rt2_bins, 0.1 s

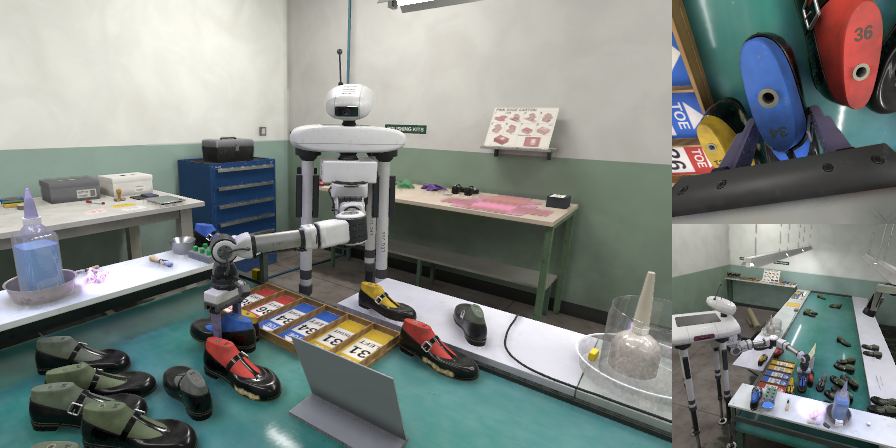R 722 -375 776, 1 0 -100, 83 -55 1, 62. Base. Camera 1774 -180 1326, -97 8 -24, 8 100 2

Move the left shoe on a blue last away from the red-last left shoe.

0 120 108 129 129 128 122 133 128 128 128
